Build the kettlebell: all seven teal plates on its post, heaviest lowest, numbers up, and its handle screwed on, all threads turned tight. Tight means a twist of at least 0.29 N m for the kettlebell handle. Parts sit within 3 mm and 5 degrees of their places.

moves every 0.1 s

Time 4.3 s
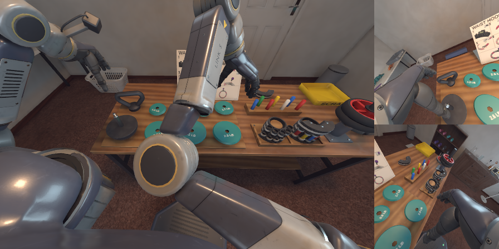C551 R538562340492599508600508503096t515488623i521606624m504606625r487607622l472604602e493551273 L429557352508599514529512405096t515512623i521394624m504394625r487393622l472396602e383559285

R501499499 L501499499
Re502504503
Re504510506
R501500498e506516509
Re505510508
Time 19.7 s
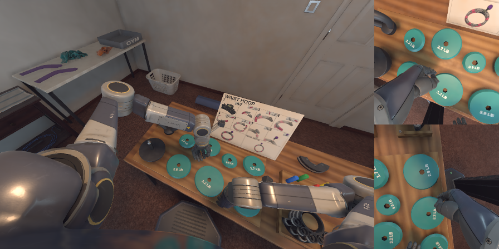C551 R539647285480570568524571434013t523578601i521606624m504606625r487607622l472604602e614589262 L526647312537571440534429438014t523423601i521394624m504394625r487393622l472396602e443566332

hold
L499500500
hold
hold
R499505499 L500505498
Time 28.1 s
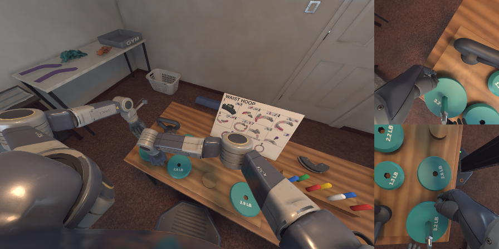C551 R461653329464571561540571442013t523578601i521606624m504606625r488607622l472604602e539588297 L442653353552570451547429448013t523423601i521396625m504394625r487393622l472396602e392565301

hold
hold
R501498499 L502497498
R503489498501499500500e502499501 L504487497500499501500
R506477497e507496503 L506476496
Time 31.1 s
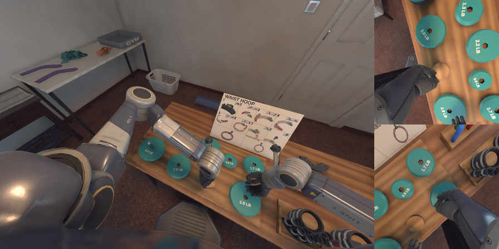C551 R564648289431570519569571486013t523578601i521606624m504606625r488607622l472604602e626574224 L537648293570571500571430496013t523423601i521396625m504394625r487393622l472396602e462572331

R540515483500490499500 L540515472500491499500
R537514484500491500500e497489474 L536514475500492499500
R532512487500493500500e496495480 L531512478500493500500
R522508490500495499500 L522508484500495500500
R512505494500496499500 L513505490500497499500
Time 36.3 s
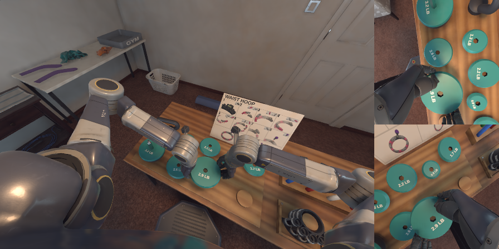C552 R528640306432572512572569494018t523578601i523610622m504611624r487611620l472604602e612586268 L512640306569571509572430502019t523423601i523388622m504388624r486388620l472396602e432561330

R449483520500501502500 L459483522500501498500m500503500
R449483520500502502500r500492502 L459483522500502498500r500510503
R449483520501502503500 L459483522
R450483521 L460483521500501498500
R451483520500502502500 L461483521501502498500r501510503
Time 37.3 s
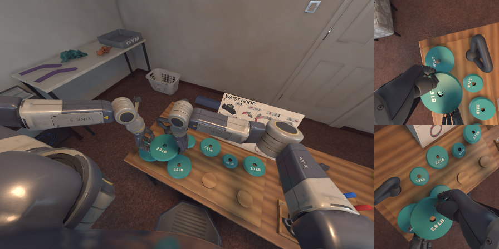C552 R481627329432572516571570491018t523578601i523610622m504611624r487610620l472604602e565578301 L465627330570571505571430498019t523423601i523388622m504388624r487388620l472396602e387540290

R451496520501502502500 L461498521501502498500r500510504
R455501518 L465503519m499502501
R461503515501501503500r500492503 L471505516500501499500r500511504
R471502510 L481505510r501511503
R481500505 L491503505m500502500
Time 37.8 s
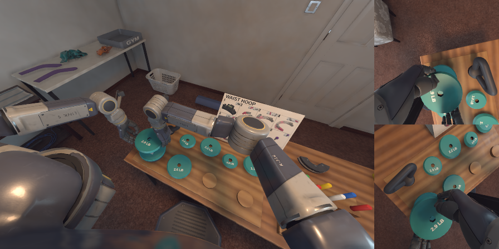C552 R459630340432571518571570489018t523578601i523610623m504611624r487610621l472604602e544575302 L443629342571571504571429496019t523423601i523389622m504388624r487388620l472396602e383543280

R489498502 L499501501
R492496500r500492502 L503499499i499507503
hold
hold
L506497498
hold
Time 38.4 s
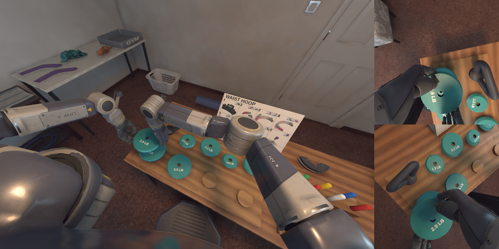C552 R457631341432571519571570489018t523578601i523610622m504611624r487610621l472604602e541575302 L441630343570571504571430496019t523423601i523389622m504389624r487389621l472396602e383544280

hold
R496496497501500502500m500499501 L507498498501500499500
R496498496 L508500497m500501500r501510503
R496501496501500502500 L508503496501501498500
R496502497502501502500 L507506496
R496504498r501492503 L507508497501500499500
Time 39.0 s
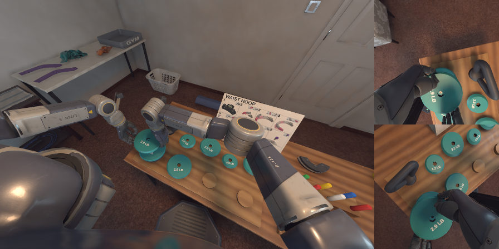C552 R457633341433571520571570490018t523578601i523610622m504612624r487610621l472604602e542576301 L441632343571571505571430494019t523423601i523389622m504389624r487389621l472396602e382545280

R496507498r501491503 L507509497
R496508498 L507510497
R496508498 L507510497r501511503
R496510498m499499500 L506512498
R496513498 L505515498r501510503
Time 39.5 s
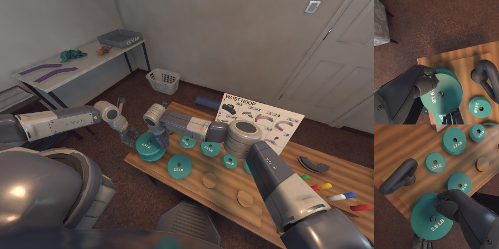C552 R457640341433571521571570490018t523578601i523611622m504611624r487610621l472604602e541579301 L441640343570571505571430494018t523423601i523390622m504389624r487391621l472396602e382549282

R497516498i499495502m499496501r500493502 L504518498i499504502m500505502r501506502
R498517498m500496501 L503519498i499503501
R500514498 L502516499499500499500i499504502m499503501
R502508499499499501500 L500511499m499501500r501507502
R504503499498500501500r501495501 L498505500498500500500i499505502m500501500r501506502
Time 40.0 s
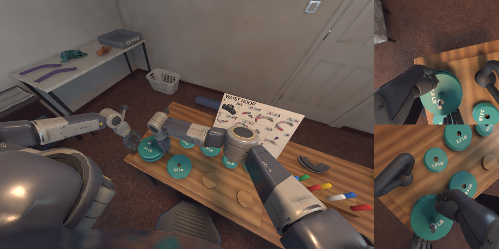C552 R458650341432571520570570490016t523578601i522609623m504609625r486607622l472604602e541583299 L440650343571570504570429494016t523423601i522391623m503391625r487393622l472396602e383556284

R505501499498500501500 L496501501i499503501
R506500499498500501500i499497501m500501500 L495500501498500500500i499502501m501499500
R507500499 L494501500m501497500
R509500499i499500500r501499500 L494500500500500501500i500499500m500501501r500498499
R508500498m500499500r500502499 L493499499
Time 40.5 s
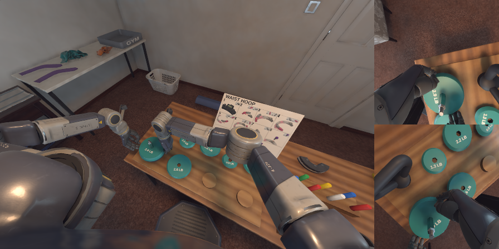C551 R461651341431570518569571488013t523578601i521603625m504608625r488604622l472604602e544584299 L437651344571570502570429496014t523423601i521395624m504391625r488397623l472396602e383557284

R507499498r500503499 L493499499m500502500
R506498498 L495498499
hold
hold
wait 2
R501499499
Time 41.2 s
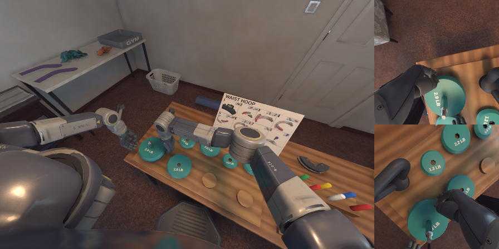C551 R463650341431570518569571488014t523578601i521606624m504607625r488606622l472604602e547585300 L435650344571570503570429496013t523423601i521396625m504393625r488393622l472396602e382556283

R502499498 L502499498
R503499498
L502499499
hold
hold
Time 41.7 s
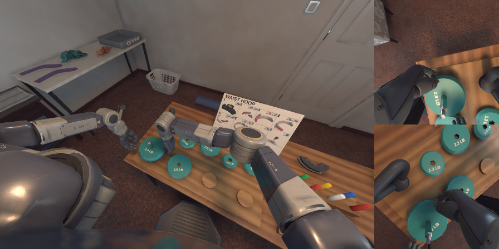C551 R464650340431570518569571488014t523578601i521606624m504607625r488606622l472604602e547585300 L435650344571570503570429496013t523423601i521396625m504393625r488393622l472396602e382556283

R502488498 L502488497500499500500
R505476497500499500500 L505476495
R508465496500498500500 L508466493500499500500
R511460495499498500500e512488505 L512460492500498500500
R516463492499497500500 L517463488500497500500
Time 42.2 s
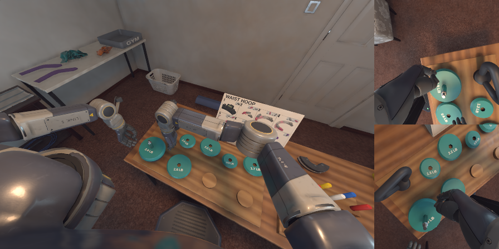C551 R468635339431571516570571489014t523578601i521606624m504607625r488606622l472604602e552580302 L439635341571571505571429499013t523423601i521396625m504393625r488393622l472396602e382547280

R521470489500495500500 L523470484500495500500
R527480487500493500500 L531480479500494499500
R533490484500492500500 L538489475499493499500
R536498482499492500500 L540498473499492500500
R535505482499492500500 L539505474500492500500e508503523
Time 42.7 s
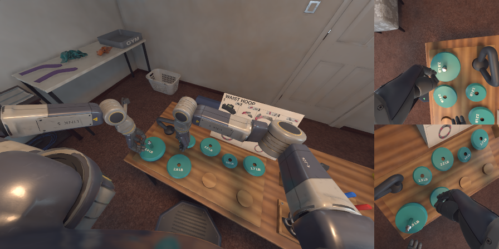C551 R484628331430571506571571499014t523578601i521606624m504607625r488606622l472604602e570578301 L457628329569571513571430508013t523423601i521396625m504393625r488393622l472396602e385538283

R531514484499493500500 L536514477500493499500e509513528
R526524486500494500500 L530524479499494499500e510522531
R521534489500495500500 L524534483499495500500e512532532
R517541490499496500500 L519540487500496500500e512540527
R514540491499497500500 L516540489500496500500
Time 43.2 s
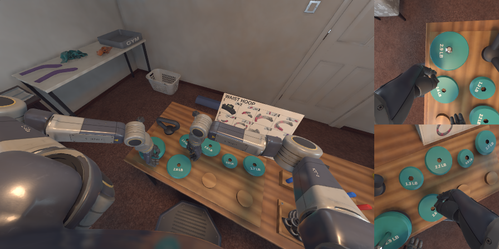C551 R496645324429570498570571505014t523578601i521606624m504607625r488606622l472604602e583587293 L472645320569570520568429516013t523423601i521396625m504393625r488393622l472396602e390552299

R512535493500497500500 L513536490
R509526495 L509526492500498501500
R506516496 L506515495
R503508498 L503507497
R502503499 L502503498
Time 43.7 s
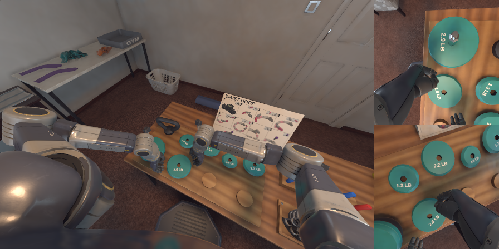C551 R500656322429570497570571506014t523578601i521606624m504607625r488606622l472604602e586592288 L475656318568570521568429517013t523423601i521396625m504393625r488393622l472396602e394566304

L501501499
hold
hold
R499506499501499500500 L501506500
R499514500 L502514501
R499518500 L502518500
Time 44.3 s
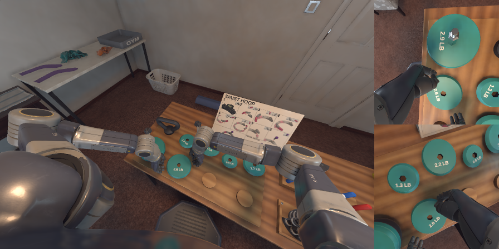C551 R499659322429570496570571507014t523578601i521606624m504607625r488606622l472604602e585593288 L476659318568571521568429518013t523423601i521396625m504393625r488393622l472396602e395568304

R499518499 L503518500501499500500
R498513499 L504513500
R497508498 L504508499
R494504498e494505499 L506504500
R492501497 L508501500
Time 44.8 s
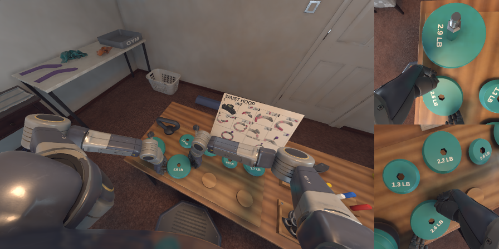C551 R498666322429570497570571508013t523578601i521606624m504606625r488606622l472604602e582596287 L477666319567570522568429518012t523423601i521396625m504395625r488393622l472396602e397574305

R492500497 L510500501m500499500
R492498498 L511498501
R492494498501500501500 L509494501
R493489497i500497501m500497501 L508490500i499502501m500502501r500502500
R494482497501500502500i500497501m501496501 L507483499i500502501m500503501r500502501
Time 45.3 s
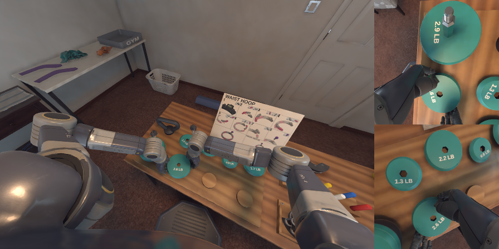C552 R495664321430572497571570508018t523578601i521610622m504610624r487611620l472604602e580596288 L480664319566572522569430518017t523423601i522391623m504390624r487389620l472396602e399575307

R496477497 L506477498502501498500r500504501
R496479496501500502500 L506479498
R497485496 L506484498
R496491498i500495502r499495502 Li500505502m500505501
R496495499 L505495499
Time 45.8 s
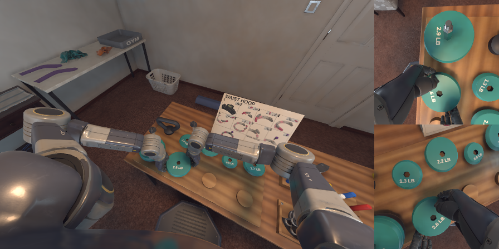C551 R495657321430571498571570509018t523578601i522611622m505611624r488612620l472604602e582593290 L481657319566571523569430516018t523423601i522390622m504389624r487388620l472396602e398571308

Rm500496501
Rr500494502 Lr499505502
R496495498 L505495499m500504501
R492486500500501502500 L501486501501501499500
R487475502500503502500 L496476505501502499500r500506502
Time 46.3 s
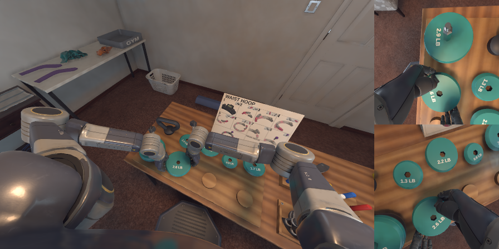C552 R494656321430571498571570509019t523578601i522611622m504611624r487612620l472604602e581592290 L480656319567571523569430516018t523423601i522390622m504389624r487388620l472396602e397569307

R482465504500504501500r500493502 L491465508500504498500
R478457506501504501500 L487458510500505498500
R476453507501505502500 L484454512501506498500
R474454508500506502500 L483454513501506498500e484459472
R470460511500508502500 L479460515500507499500r499506502e485469469
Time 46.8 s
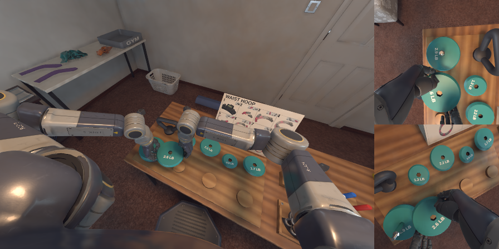C552 R484634327430571505572570502018t523578601i522611622m504611624r487611620l472604602e572582298 L470634326568571517571430509018t523423601i522390622m504389624r487388620l472396602e390547297

R465469513501509502500 L474470518500509499500m501504501
R459482515501510502500 L468482523501511498500
R455492517501511502500r500493503 L464493525501511498500
R456499517501510502500m500496501 L465501523501511498500r500507502
R461503515501509502500 L471505520501510498500
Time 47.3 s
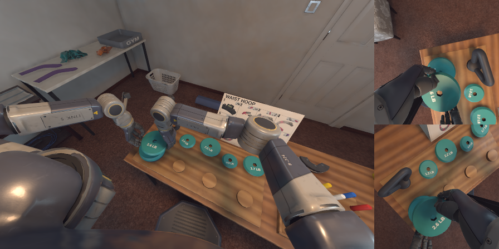C552 R465628337432571518571570490018t523578601i522611622m504611624r487612620l472604602e551576303 L450628338571571504571430495018t523423601i522390622m505389624r487388620l472396602e384543282

R472503510501507502500 L482505513500507499500
R482501505501505502500 L492503507500504499500
R490498502r499492502 L499500502m500503500
R494496500501501502500 L503498499500501499500
hold
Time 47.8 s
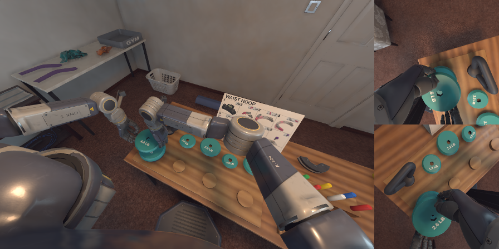C552 R457631340434571524570570485018t523578601i522611622m504611624r487611620l472604602e541575301 L443630343571570499570429490018t523423601i522390622m505389624r487389620l472396602e383546281

R496496499r500493502 L505498498
Rm500497500
hold
L506497497r499507503
Rm500497501r500492503
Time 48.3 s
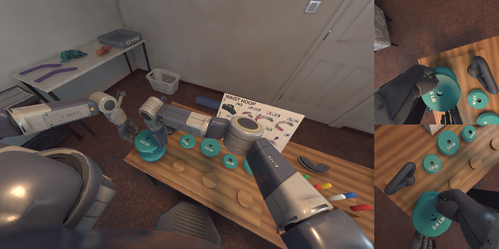C552 R457631340434571524570570485018t523578601i522611622m504611624r487611620l472604602e541575301 L443630343571570499570429490018t523423601i522390622m505389624r487389620l472396602e383546281

R497498499 L506500497
R497501499500500502500 L505503498499499499500r500508502
R496504499499499502500 L505506498
R496506500 L506508498
R497507499e495508497 L506509497i500506502
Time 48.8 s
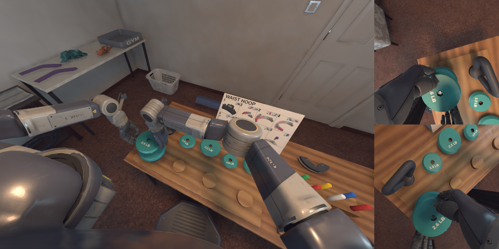C552 R457635341434571523570570485019t523578601i522611622m504611624r487611620l472604602e541576301 L442635343571571499570429491018t523423601i522390622m505389624r487389620l472396602e383548282

R497508498 L506509497
R497509498 L506510497
R497510498r500491503 L505512498
R498513498 L505515498m500502501
R499515499m500498500 L504516498
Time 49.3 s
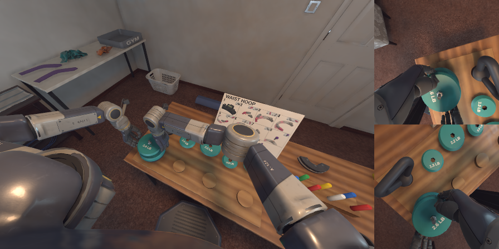C552 R457643341433571523570570485018t523578601i522610622m504611624r487610621l472604602e540581300 L442643343571570499570429491018t523423601i523390622m505390624r487390620l472396602e383552284

R500513498i500495502 L502514499499500500500
R502508498m500498500 L500510499
R505503498 L498505499r500507502
R506501498499500501500i500495502r501494501 L496501499i499505502m499500500
R507501498i500497501r501497500 L495501499m500497499r501503501
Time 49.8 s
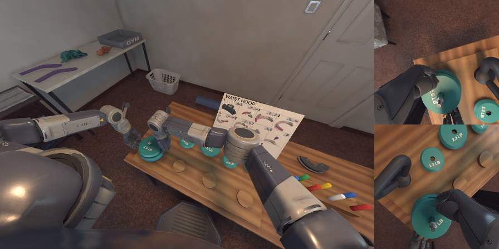C551 R459648340432570522568571484014t523578601i522606624m504606625r487605622l472604602e542584299 L440648344571570498570429491013t523423601i522394624m505394625r487395622l472396602e383556285

R508500498i499499500m500502500r501499500 L494501500m500495499r501501501
R508500498m500501500 L493501500i499500500m500493499r501499500
R508500498m500498501r500503499 L493500500499500500500m499501501r500498499
R507499498 L494498500
R506498498 L496497500
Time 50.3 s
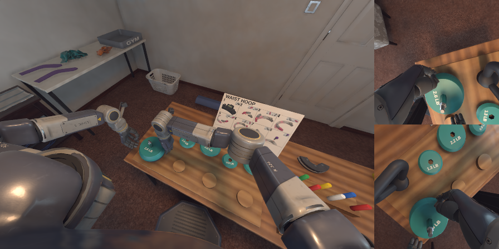C551 R462648340432570522569571484012t523578601i521602625m504607625r487607622l472604602e546585299 L437648345571570498570429492014t523423601i521395624m504392625r488393622l472396602e383556284

L498498500i500499500m500502500
R502499499
hold
hold
R506489500 L506488498500499500500
R511477501 L512476498
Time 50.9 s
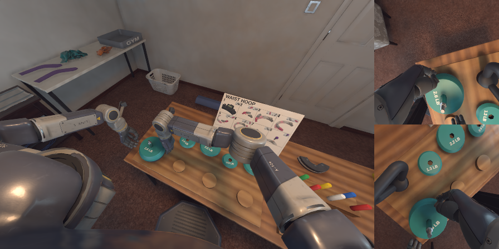C551 R464646340432570522569571484012t523578601i521602625m504606625r487607621l472604602e548584300 L437646345571570498570429493013t523423601i521395625m504394625r488393621l472396602e383555284

R516465501500499500500 L516466499501498500500
R520460502500498500500 L520460500500498500500
R525462503500497500500 L526461500500497500500
R530468504500496500500 L532468500500496500500
R537480505499495500500 L539480500500496500500
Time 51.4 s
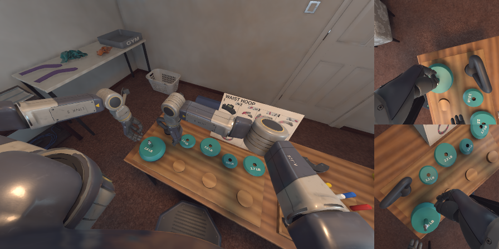C551 R474629342432570520569571486012t523578601i521602625m504606625r487607621l472604602e560577303 L447629345571571502571429496013t523423601i521395625m504394625r487393621l472396602e385543288

R543492506499495500500e534504494 L545492501500496500500
R546504507500495500500e534509491 L549504501500495500500
R547513507500494500500 L549513501500494499500
R546519506500494500500 L548519500500494499500
R545523506500495500500 L547522500500495500500
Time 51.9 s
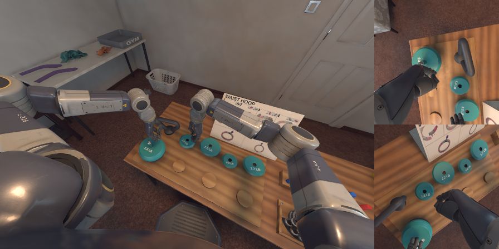C551 R498629346430570512570571493012t523578601i521602625m504606625r487607621l472604602e579580297 L472629346571570508570429503013t523423601i521395625m504394625r487393621l472396602e397545307

R544524506500495500500 L547523501500495500500
R545524506500495500500 L547523501500494500500
R545523506500495500500 L547524500500494500500
R545523505499494500500 L548523500500495500500
R545524505499495500500 L547523500500495500500
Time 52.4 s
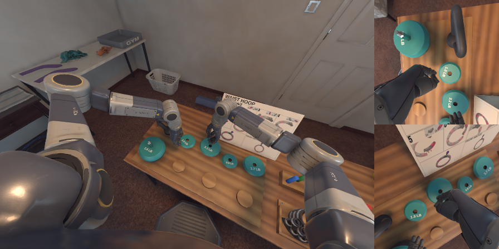C551 R522643349429570504570571500012t523578601i521602625m504606625r487607621l472604602e593586288 L499643347570570515570429510013t523423601i521395625m504394625r487393621l472396602e419555325

R544524506500495499500 L546523501500494500500
R540521506501495499500 L542521501500495500500
R534518504500496500500 L536518500500496500500
R524513502500497500500 L526513500500497500500
R515507501 L516507499500498500500
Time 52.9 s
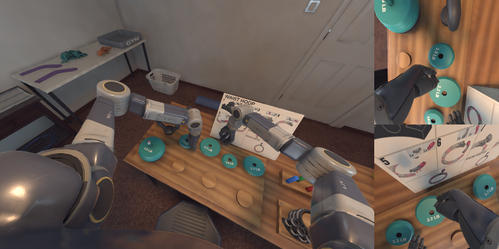C552 R544655352429570497570571506012t523578601i521602625m504606625r487607621l472604602e597588282 L522655349568571521569429517013t523423601i521395625m504394625r487393621l472396602e440565331

R507503500 L507503499
R502501500500500499500 L502501499
hold
R500499499
hold
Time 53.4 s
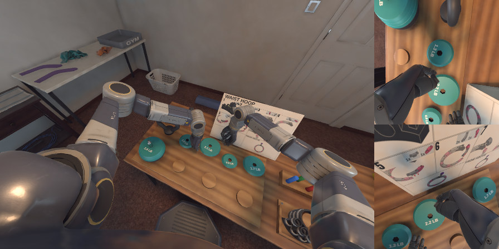C551 R547656353429571497570571507012t523578601i521602625m504606625r487607621l472604602e598588282 L525656349567571522568429518013t523423601i521395625m504394625r487393621l472396602e443566332

L500499499
R499500499 L500500499
R498506499501500500500 L501506499
R497514499e494510498 L501514500501500500500
R497518499501500501500 L501517500
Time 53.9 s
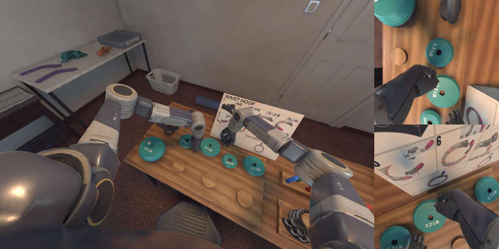C551 R546661353429570497570571507012t523578601i521602625m504606625r487607621l472604602e597590281 L525660349568570522568429517013t523423601i521395625m504394625r487393621l472396602e444568332

R497517499 L502517500501500500500
R497513499 L502513499
R496508499 L503508500
R494504497 L505504500
R492501497 L507501500
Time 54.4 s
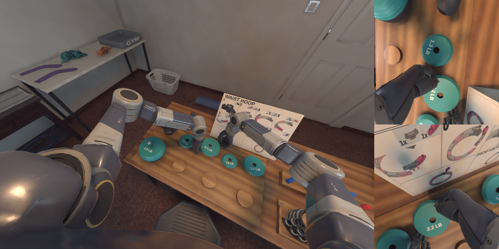C551 R544666352429570498570571508011t523578601i521602625m504605625r487607621l472604602e595593281 L527666350567570522569429517012t523423601i521395625m504395625r487393621l472396602e448572331

R491500497 L509499501
R490498497 L509498501
R491494497i500501500 L508494500i500501500
R492490498501499501500m500498500 L507489500501500498500m500502501r500502501
R493482498i500498501m500497501r500498501 L506482500502500498500i500502501r500502501
